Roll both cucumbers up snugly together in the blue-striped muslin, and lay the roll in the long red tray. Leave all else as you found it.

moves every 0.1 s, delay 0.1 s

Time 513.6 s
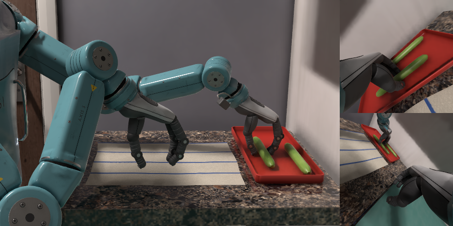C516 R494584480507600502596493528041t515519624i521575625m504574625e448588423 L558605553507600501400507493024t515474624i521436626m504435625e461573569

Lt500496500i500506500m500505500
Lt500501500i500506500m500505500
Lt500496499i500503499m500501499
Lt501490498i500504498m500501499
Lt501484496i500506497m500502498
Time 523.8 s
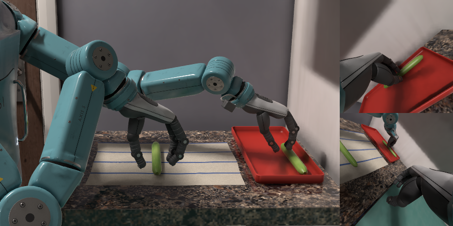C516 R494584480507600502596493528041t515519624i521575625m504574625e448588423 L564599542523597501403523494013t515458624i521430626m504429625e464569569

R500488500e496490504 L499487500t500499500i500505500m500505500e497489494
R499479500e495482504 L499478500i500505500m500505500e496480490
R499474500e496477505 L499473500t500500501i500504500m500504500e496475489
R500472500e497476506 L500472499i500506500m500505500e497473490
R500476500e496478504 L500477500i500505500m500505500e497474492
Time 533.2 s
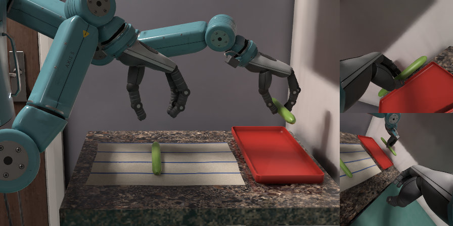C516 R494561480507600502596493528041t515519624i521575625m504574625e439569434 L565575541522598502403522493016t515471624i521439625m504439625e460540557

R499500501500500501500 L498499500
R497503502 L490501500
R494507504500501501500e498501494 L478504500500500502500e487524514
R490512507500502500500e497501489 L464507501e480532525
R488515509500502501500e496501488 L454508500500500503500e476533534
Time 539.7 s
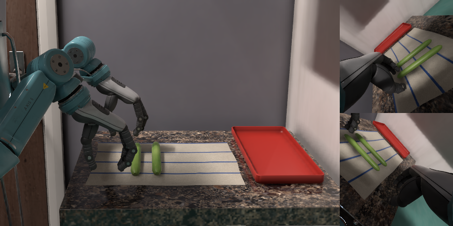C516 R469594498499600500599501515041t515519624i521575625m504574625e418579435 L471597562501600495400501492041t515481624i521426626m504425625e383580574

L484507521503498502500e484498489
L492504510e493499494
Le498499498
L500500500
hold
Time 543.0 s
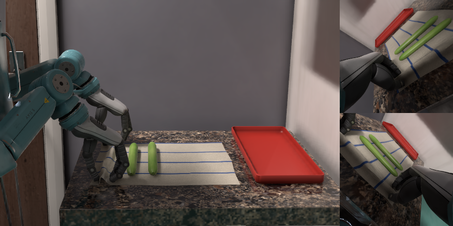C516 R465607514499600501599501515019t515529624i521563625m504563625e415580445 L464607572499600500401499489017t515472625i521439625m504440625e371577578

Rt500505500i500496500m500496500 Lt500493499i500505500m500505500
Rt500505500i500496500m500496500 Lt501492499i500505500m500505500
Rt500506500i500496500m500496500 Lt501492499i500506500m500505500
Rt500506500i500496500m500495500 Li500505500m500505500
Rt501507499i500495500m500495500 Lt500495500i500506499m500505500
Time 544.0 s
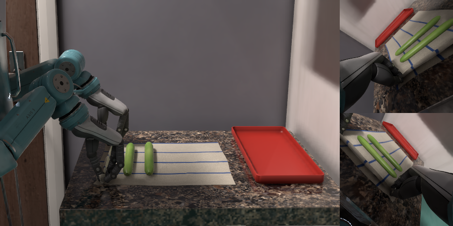C516 R466607514499600501599501515000t515538625i521553626m504550626e415580445 L464607572500600500401500489000t515462625i520448626m504451625e371577578

R499505499t503527489i498483493m501492495
Rt504537482i497477488m501489493
R499502499499500501500 L498502499500500502500
R497496499499500502500 L496497499
R494492499500500504500 L494493500500500503500
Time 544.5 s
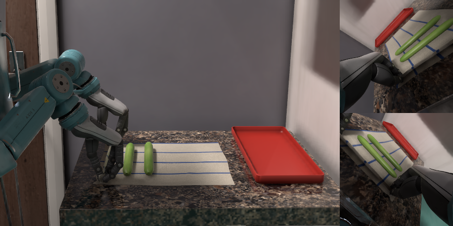C516 R465607514499600500599501515000t515540625i523551626m504549625e415580445 L464607572498600500401498489000t516461625i522449626m505453625e372578578

R490491500500500505500 L490491500500500505500
R487493500500500506500 L488493500500500507500
R487495500499500507500 L487495500500500507500
R488495499499500507500 L488495500500500507500
R489496499500500506500e500499503 L489495499500500506500
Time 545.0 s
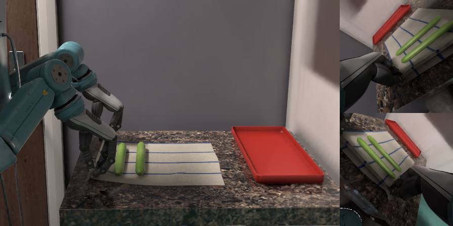C516 R460603514489599500598510515000t515540625i522552626m504548625e414580447 L459603572489599500401490489000t516461625i522449626m505453625e373578579

R492497499500501505500 L492497500500500505500
R496498500 L496499500
hold
hold
hold
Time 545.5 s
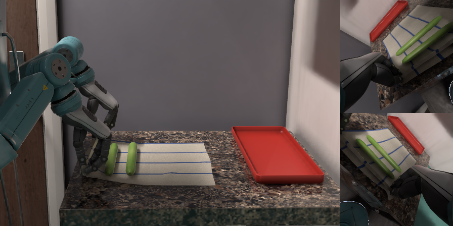C516 R456602514483598500598517514000t515540625i522552626m504548625e414580449 L455602572483599500402483489000t516461625i522449626m505453625e374578579

R508494499 L507493500
R516487499500500498500 L516486500500500499500
R524482500500500495500 L524482500500500495500
R529482500500500492500 L528482500500500492500
R532486500500500491500 L531486500500500491500
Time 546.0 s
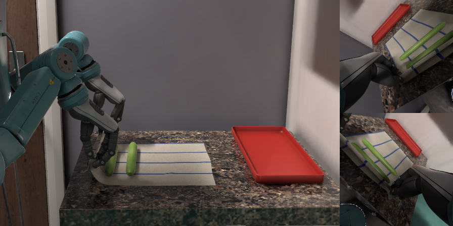C516 R462597513486599500598514514000t515540625i522552626m504548625e418578450 L461597572485599501402486489000t516461625i522449626m505453625e381579580

R533492501501500491500 L534493501500500491500
R534503501501500493500 L534503501500500493500
R533512501 L532512501500500496500
R526518501e510496496 L526518501
R519519501500500499500 L519520501
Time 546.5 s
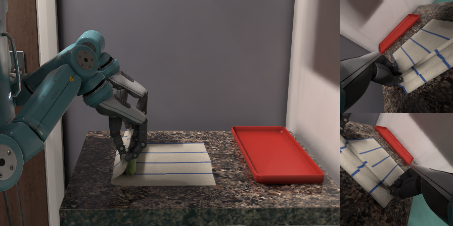C516 R479596514498600500599502514000t515540625i522552626m504548625e426576450 L478596572498600500401498489000t516461625i522449626m505453625e392580579

R511519500 L512519501
R507518500 L507517500
R503512500 L503510500
L501504500
hold
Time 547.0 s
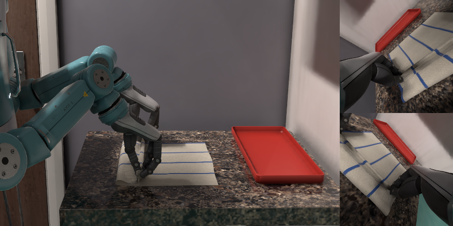C516 R486604514499600500599501514000t515540625i522552626m504548625e427575449 L484604572498600500401498489000t516461625i522449626m505453625e393580578

hold
Rt504530485i497480490m501492495 Lt503470485i497522489m500508495
Rt502514493i498493496m500502498 Lt501485493i499505497m500497498
Rt500495498i499508499m499512500 Lt499504498i499492499m500484501
Rt500488500i500515501m499513500 Lt499511500i500487500
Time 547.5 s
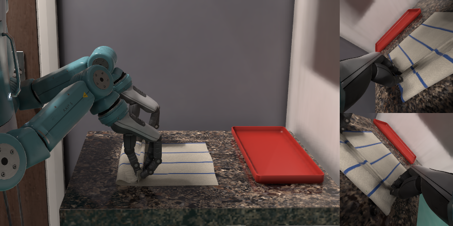C516 R485604514499600500599501514000t515541624i522553626m505550624e427575449 L484604572498600500401498489000t516460624i522447626m503451623e393580578

Rt500485501i500513500m499515502 Lt499514501i499486499m501484501
Rt500490501i500508500m500508501 Lt500510501i500491500m500493500
Rt500497500i500501499 Lt500503500i500497500m500497500
hold
R502497500m500499500 L502498500i500501500
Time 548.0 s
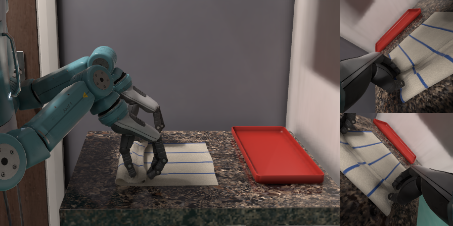C516 R485604514499600500599501514023t515528624i521566625m504566625e427575449 L484604572498600500401498489023t515472624i521434625m504434625e393580578

R506493500 L506493500
R509487500 L508487500
R508482500e513493502 L508482500
R505480500e516492499 L506481500
R503483500e515492498 L503483500
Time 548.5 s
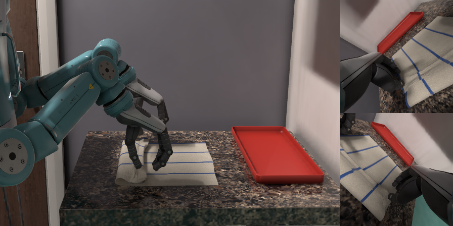C516 R488598514499600500599501514022t515528624i521566625m504565625e430574450 L487599572498600500401498489023t515472624i521434625m504434625e398580578

R501489500e511495498 L501489500
L500494500
R500499500
hold
hold
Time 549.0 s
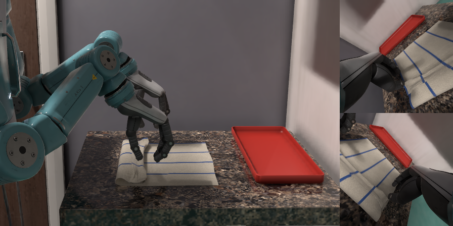C516 R489595514499600500599501514022t515528624i521566625m504565625e435572449 L487595572498600500401498489023t515472624i521434625m504434625e401580579

hold
Lt515493500i501489502m500495502
Lt538477493i502461498m500478505
Lt549459478i504439485m500446499
Lt535446462i505439472m500424479
Lt503444456m501439473
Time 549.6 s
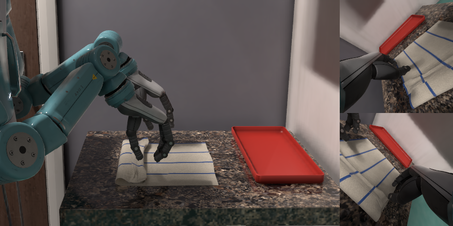C516 R489595514499600500599501514022t515528624i521566625m504565625e435571449 L487595572498600500401498489039t561444612i524385619m504395629e401580579

Lt490463470i502483485
Lt491482484i500494493m500489489
Lt494493494m500496496
Lt496497498
Rt514505500i500511502m500506502 Lt497499501i500499499
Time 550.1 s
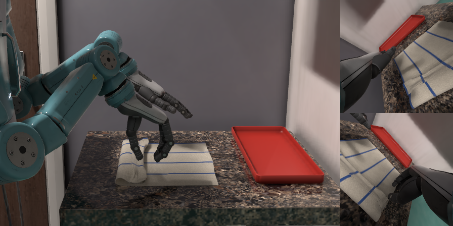C516 R489595514499600500599501514022t515528624i521566625m504565625e435571449 L487595572498600500401498489030t558396573i526357597m504347602e401580579

Rt539524492i502538498m500528505
Rt549542477i504561485m500561496
Rt535555462i505561472m500571481
Rt503556456m500557472
Rt488538470i501517485
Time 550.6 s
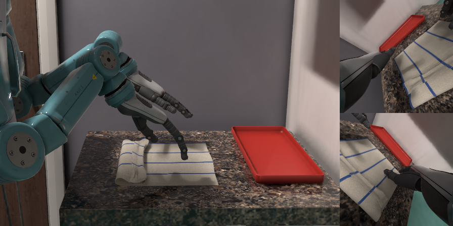C516 R489595514499600500599501514042t570576596i526632608m504634618e435571449 L487595572498600500401498489030t556396575i527356597m504346602e401580579

Rt489518485i500507493
Rt493505498m501503496
R499500501 L499501500
R495503503503500499500m500501499 L495503496497500498500
R488506507507500498500t499501500 L490506492494500496500
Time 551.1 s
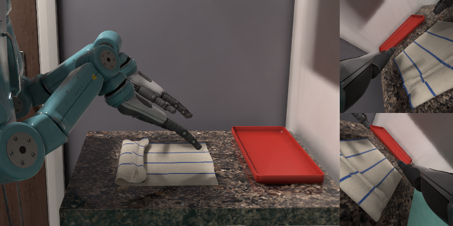C516 R489595514499600500599501514030t557603575i526644597m505653602e435571449 L487595572499600500401499489030t556396575i527356597m504346602e401580579

R480511511511499496500 L482510485491501493500e463500503
R475514514514499494500t501500500 L476514480488502491500e451497504
R471517516516500493500t499500500 L473516478486502490500e444495497
R470517517517500493500 L472517477485501489500e443492491
R470517517517500493500 L472517476485501489500e445486500
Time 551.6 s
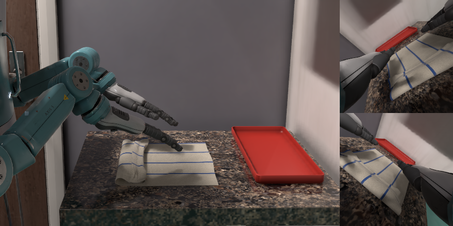C516 R478601522508597523598489513030t556604575i526644597m504653602e423577444 L477601562512597480401511490030t556396575i527356597m504346602e382579579

R470517517517500494500 L472517476485501489500e450482506
R471517517517500494500 L473516477485502490500e457480505
R473517515515499494500 L475516479486502490500e465481504
R479513512512499495500 L481512484490501492500e476485505
R486511508508500497500 L487511490493500495500
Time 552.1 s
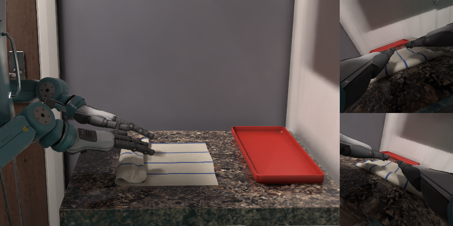C516 R464609531518585549596474509030t556603574i526644597m504653602e405582438 L464609550528586457404526488030t556396575i527356597m504346602e357571580

R493517504504500499500 L495516495496500497500
R498524501 L500523498
R506520500 L507519500
R514510501 L513511500
R522507501m499498503 L521508501
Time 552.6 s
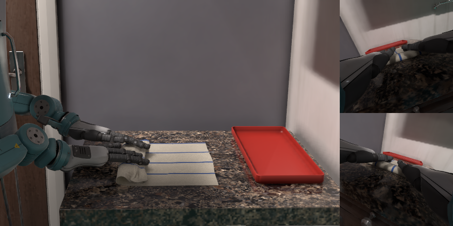C516 R462617533521582553595471508031t556603574i526644597m506656599e399582438 L463616548532582453405530487031t556396575i527357597m507344599e356569582

R528507501500500501500 L527508501m497504504
R531508501501500500500m498497504e522498504 L530508501499500501500m496505505
R531507500501500498500m498496504e521497505 L530507501499500499500m496504505
R530506500501501498500m497497504e518497505 L529507501499500499500m495503504
R527505500501501499500m497497504 L526506501499500500500
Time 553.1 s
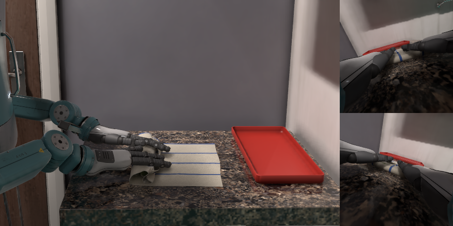C516 R476619534523581554594468508030t556603574i526644597m506654601e408581441 L477618548535581453407533487031t556396575i527357597m506345599e367575582

R518496500 L516498501m495505506
R508487499500500504500m497496504 L506488500499500505500m495505506
R494481499499500505500m497498502 L493482500499500506500
R481480499499500504500m500501498 L481480499499500505500m499501501
R471486499m501502497 L472486499m502498498
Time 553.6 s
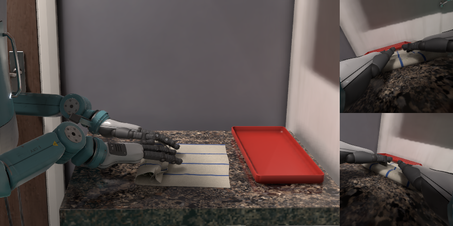C516 R480614533521582554595470507029t556603574i526644597m502651605e413580441 L481613548532582453405530487028t556396575i527357597m501349605e372577581

R470492499m502502498e484503493 L471492499500500501500m503497497
R481498499e490502495 L481498499
Re497500498
L500500500
hold
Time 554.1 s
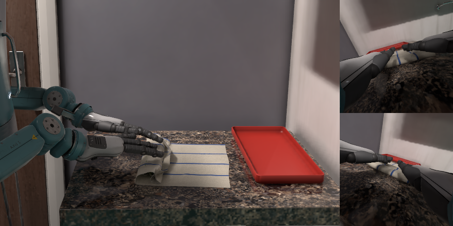C516 R470611533521582553596471507030t556603574i526644597m504653602e408581438 L471610548531582453405528487030t556396575i527357597m504347602e362573581

hold
R501503500 L505503501
R503506501 L512506501
R508507501 L515507500
R512506500 L514507499
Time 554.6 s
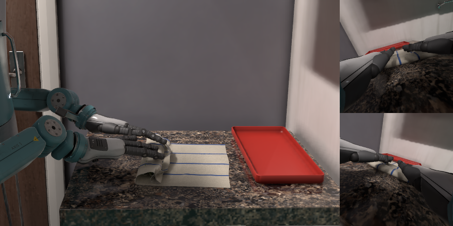C516 R471612533521582553596471507030t556603574i526644597m504653602e408581439 L474612548531582453405528487030t556396575i527357597m504347602e364574581

R509510499 L508510499
R504513499 L504513500
R506512500 L506512500
R513508499 L512508500
R521506498m499499501 L521507499
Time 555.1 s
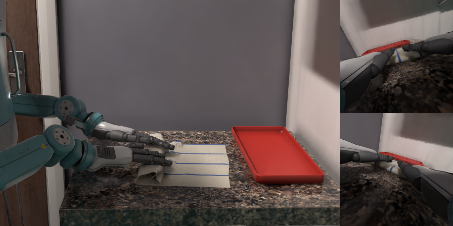C516 R476617533521582554595471507031t556603574i526644597m505654601e409581440 L479616548532582453405530487031t556396575i527357597m507344599e369576581

R527506498 L527508499m497503503
R530506499500500500500m498499501 L530509498499500501500m496504504
R530508499501500499500m498498503 L530509498499500499500m495504504
R529509498502500499500m497497503e518495505 L528509498499500499500
R525504499502500498500m498497503 L524506499499500499500m495502503
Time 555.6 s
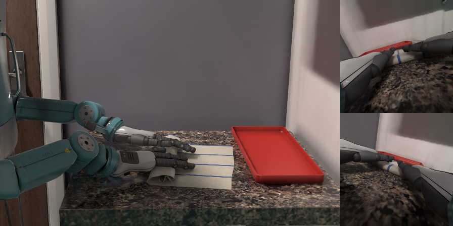C516 R490619532523581554594468507031t556603574i526644597m505655600e417579442 L493618547535581453406533487030t556396575i527357597m506345600e382579580

R517495499500500500500 L516497499499500502500m495502502
R507487500500500503500 L506488500499500504500m496502503
R493480501500500504500 L493481501499500505500m497503504
R479480501499500504500m501501499 L480480501499500504500m502500501
R471486501 L471486501m503499499
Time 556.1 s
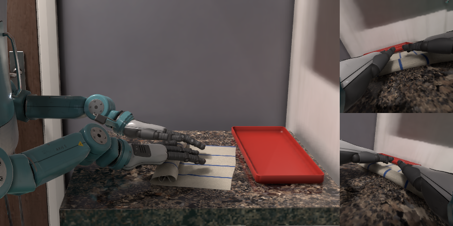C516 R493613532522581554595470507030t556603574i526644597m503652603e423577442 L496613547532582453405530487029t556396575i527357597m501348603e387580579

R471493501e486505493 L471493502500500501500
R481498501 L481498501
hold
hold
hold
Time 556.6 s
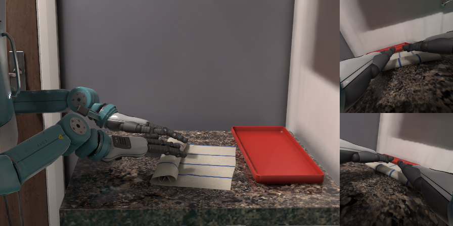C516 R483611533521582553595471507030t556603574i526644597m504653602e418579439 L486610547531582453405528487030t556396575i527357597m504347602e377578580

hold
R501512498 L504512498
R501522497 L506522497
R494518499 L494518499
R485506502 L478508502m500501501
